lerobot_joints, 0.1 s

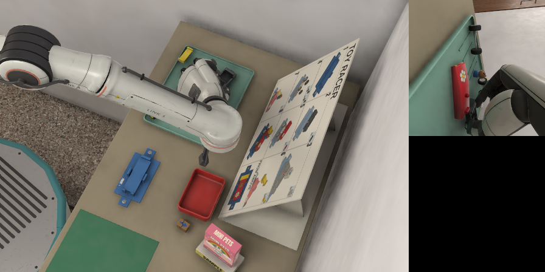R joints 57 69 51 -91 -103 26, 627 -464 22, 77 4 -64, -4 100 0, 14, tips 22 42 176, 22 92 177, 9 62 94, -14 58 84, -30 58 76. Torso joints 460. Camera -96 -945 1328, 40 28 -88, 64 -77 5
{"j1.pos": 57.2, "j2.pos": 68.8, "j3.pos": 51.5, "j4.pos": -90.9, "j5.pos": -103.5, "j6.pos": 26.0, "grip.pos": 10, "thumb_x.pos": 21.8, "thumb_y.pos": 42.0, "thumb_z.pos": 176.2, "index_x.pos": 21.6, "index_y.pos": 92.2, "index_z.pos": 177.2, "middle_x.pos": 9.5, "middle_y.pos": 61.8, "middle_z.pos": 94.2, "ring_x.pos": -13.5, "ring_y.pos": 57.8, "ring_z.pos": 84.3, "little_x.pos": -30.1, "little_y.pos": 57.6, "little_z.pos": 76.1, "t1.pos": 460.3}

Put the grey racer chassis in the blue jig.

{"j1.pos": 57.7, "j2.pos": 64.4, "j3.pos": 57.5, "j4.pos": -91.3, "j5.pos": -100.0, "j6.pos": 24.2, "grip.pos": 0, "thumb_x.pos": 22.5, "thumb_y.pos": 51.8, "thumb_z.pos": 173.6, "index_x.pos": 22.7, "index_y.pos": 83.7, "index_z.pos": 175.1, "middle_x.pos": 9.5, "middle_y.pos": 62.3, "middle_z.pos": 90.2, "ring_x.pos": -14.5, "ring_y.pos": 58.5, "ring_z.pos": 81.5, "little_x.pos": -30.0, "little_y.pos": 58.5, "little_z.pos": 73.1, "t1.pos": 460.4}
